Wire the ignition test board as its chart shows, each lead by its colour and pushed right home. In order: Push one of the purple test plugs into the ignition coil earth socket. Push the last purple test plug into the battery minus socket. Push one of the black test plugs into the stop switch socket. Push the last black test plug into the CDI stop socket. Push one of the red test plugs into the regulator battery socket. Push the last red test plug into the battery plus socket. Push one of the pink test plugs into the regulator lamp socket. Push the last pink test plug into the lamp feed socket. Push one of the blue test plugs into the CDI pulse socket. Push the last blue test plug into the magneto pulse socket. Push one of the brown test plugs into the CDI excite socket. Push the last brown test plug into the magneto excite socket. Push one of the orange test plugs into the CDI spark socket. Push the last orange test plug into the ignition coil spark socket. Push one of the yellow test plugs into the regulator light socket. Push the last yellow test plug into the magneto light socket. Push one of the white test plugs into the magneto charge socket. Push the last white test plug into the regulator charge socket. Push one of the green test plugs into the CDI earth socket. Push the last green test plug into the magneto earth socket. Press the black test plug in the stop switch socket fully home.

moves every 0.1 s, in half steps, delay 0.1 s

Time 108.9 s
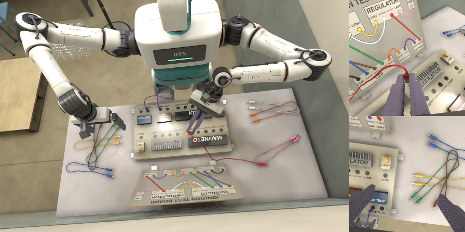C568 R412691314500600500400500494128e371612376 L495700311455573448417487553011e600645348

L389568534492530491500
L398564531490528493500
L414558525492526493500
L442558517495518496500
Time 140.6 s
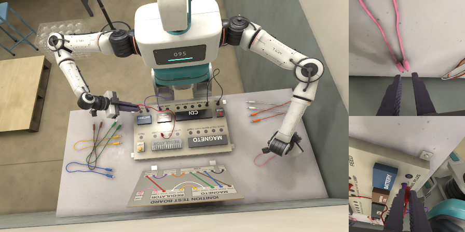C568 R430734356566573517475501597010e353665410 L630743315565568533455500589022e606657353

R501516498500500500500
R501514498
R498512499
R500512500
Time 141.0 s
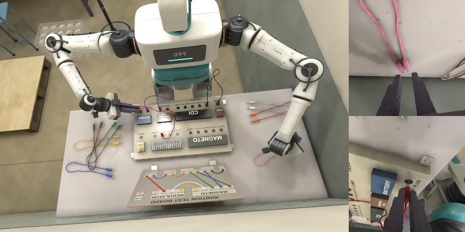C568 R430737356566573517475501597010e353663408 L630743315565568533455500589022e606657353

R500508500
hold
hold
hold
R498514499499500502500e499492491
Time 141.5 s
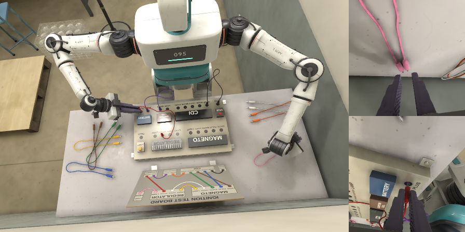C568 R430738356566573517475501597010e352663407 L630743315565568533455500589022e606657353

R496528499499500504500e497486482
R494536498498500506500e498490479
R492540498498500508500e498494480
R492540498
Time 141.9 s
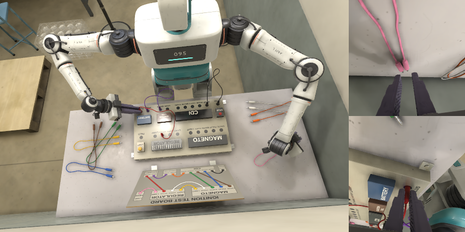C568 R430741356566573517474501597010e352661405 L630743315565568533455500589022e606657353

hold
R497528497
R497524497
R499512497498502506500
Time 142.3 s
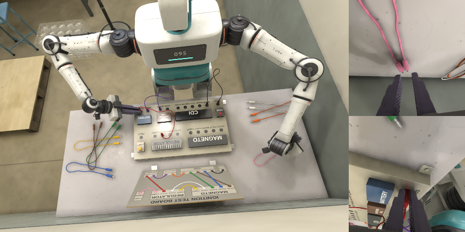C568 R430743356566573517474501597010e352661403 L630743315565568533455500589022e606657353

R501500498497502501500
R501498498
hold
hold
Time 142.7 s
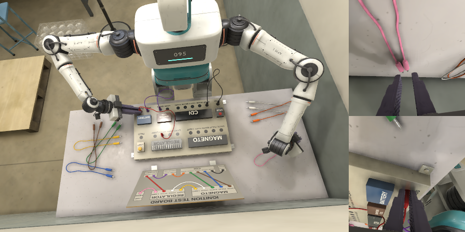C568 R430743356565574517474501597010e352661404 L630743315565568533455500589022e606657353

hold
R501498498 L487504494500498500500
L475508488500496500500
L473518487500496500500
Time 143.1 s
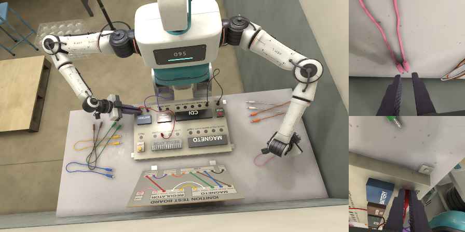C568 R430743356565574516475501597010e352661404 L628744314565568533454500589022e606657352

L478528491
L487532494499498502500
L497526497
L500516500
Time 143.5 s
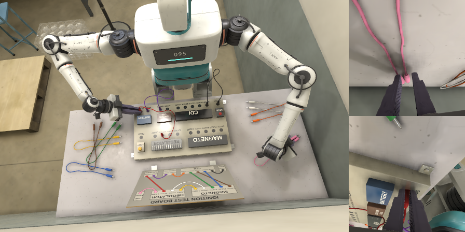C568 R430743356565574516474501597010e352661404 L625749312564569535452500588022e602661348

L502506501
L506502502
L511502506
L516502509
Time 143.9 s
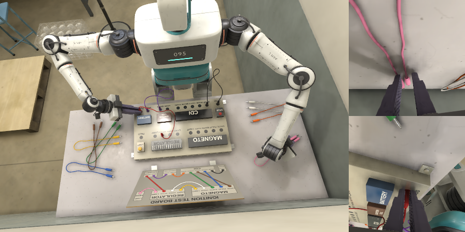C568 R430743356565574516475501597010e352661404 L625750312564569535452500588021e601662348

L518502510
L518504510
L516504509
L511504506
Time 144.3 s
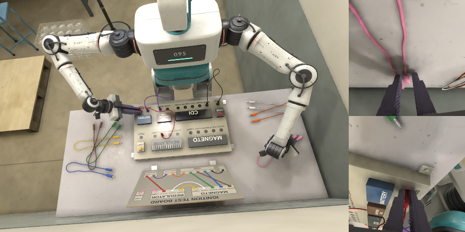C568 R430743356565574516475501597010e352661404 L628750314564569534452500588022e603661350

hold
hold
hold
L505504504
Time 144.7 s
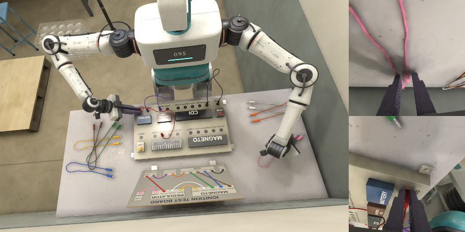C568 R430743356565574516475501597010e352661404 L629750315564569534452500588021e604661350

L507504504500500500479
hold
hold
hold
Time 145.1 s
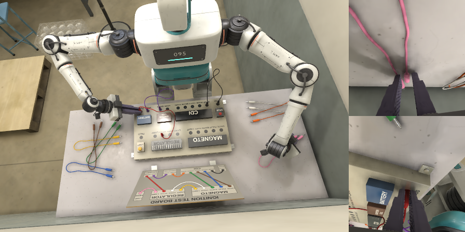C568 R430743356565574516475501597010e352661404 L630750315564569534452501588012e604661351

hold
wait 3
R501498498501500498512
hold
hold
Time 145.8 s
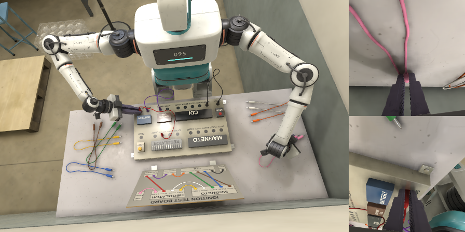C568 R430743356565574517474501597010e352661404 L630750315564569534452501588010e604661351

hold
hold
hold
R496492501 L501494503
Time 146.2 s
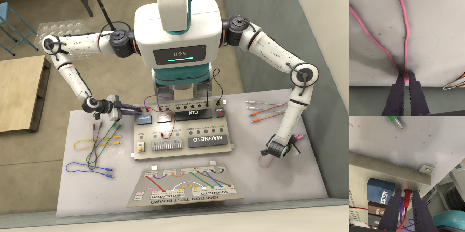C568 R430743356566574517475501597022e352661404 L630750315564569534452501588010e604661351

R486476498 L501476503
R479450487504506501500 L485458502497500501500
R476424476511518504500 L453448502492500504500
R479422462523532505500 L422448502489498509500
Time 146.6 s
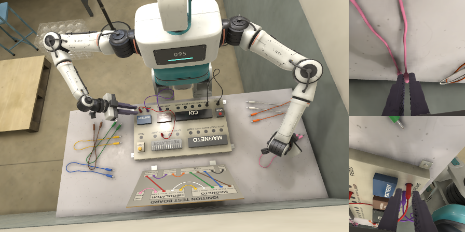C568 R427735354566574516478499598022e352661407 L627744315563570533453502588010e606658352

R478442449536544507500 L402452505486496512500
R477468440540554506500 L391458505483496514500
R479488441542556507500 L387464504481496515500
R478498443542556505500 L383470505480494517500
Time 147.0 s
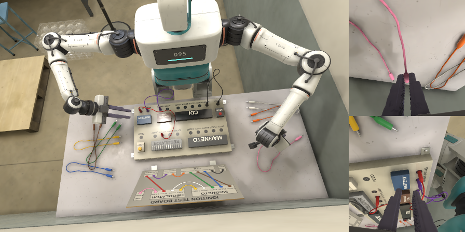C568 R421724342567574512513473595022e352660405 L606734316556579524451508587010e608651355

R478500443542558505500 L379478504479494519500
R477500440542558505500 L377486503477494520500
R476500442542556505500 L377494503476494524500
R478500443541556503500 L375500503475494526500
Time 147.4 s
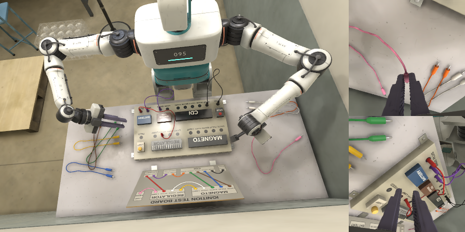C568 R417724330568573507550446568022e352659397 L580729317544589511446516583010e607649354

R479500441541558503500 L373500504475492526500e478498478
R477502440544558501500 L373500504475492526500e474498475
R476502442544556499500 L374498502477494526500e474496475
R478504443542556499500 L375500503477494526500
